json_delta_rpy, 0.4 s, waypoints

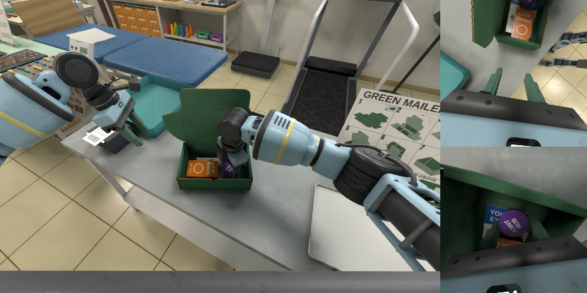R 526 -36 30, 0 0 -100, -88 -47 0, 58. L 538 235 185, 0 -34 -94, -100 1 -1, 47. Base. Head 0 49. Camera 170 0 554, 66 0 -75, 0 -100 0

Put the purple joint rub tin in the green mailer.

{"right": {"position": {"x": -0.1, "y": 0.1, "z": -3.4}, "grip": 0.65}, "left": {"position": {"x": 19.3, "y": -33.4, "z": 102.3}, "rotation": {"roll": -6.0, "pitch": 0.3, "yaw": 0.1}}, "base": {"forward": 0.0, "left": 0.1, "turn_left": 0.0}, "head": {"pan": -0.1, "tilt": 0.0}}
